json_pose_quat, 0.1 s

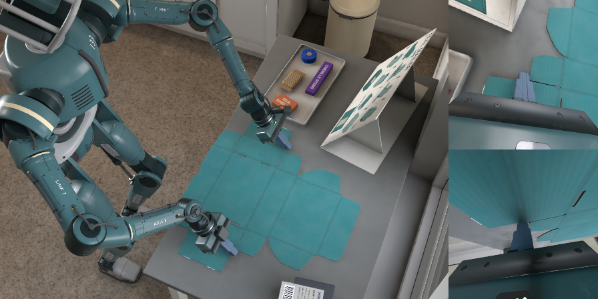R 585 -225 796, 59 -7 -81, 13 99 1, 0. L 647 180 796, 59 -9 -80, -13 -99 1, 0. Base. Camera 842 -841 2322, -21 52 -83, 95 30 -5
{"right": {"position": [0.585, -0.225, 0.796], "rotation": [0.310, 0.061, 0.949, -0.015], "gripper": 0.000}, "left": {"position": [0.647, 0.180, 0.796], "rotation": [0.027, 0.948, -0.062, 0.311], "gripper": 0.000}, "base": [0.000, 0.000, 0.000]}

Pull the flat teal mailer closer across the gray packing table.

{"right": {"position": [0.559, -0.220, 0.797], "rotation": [0.308, 0.061, 0.949, -0.015]}, "left": {"position": [0.619, 0.185, 0.794], "rotation": [0.027, 0.949, -0.062, 0.307]}}
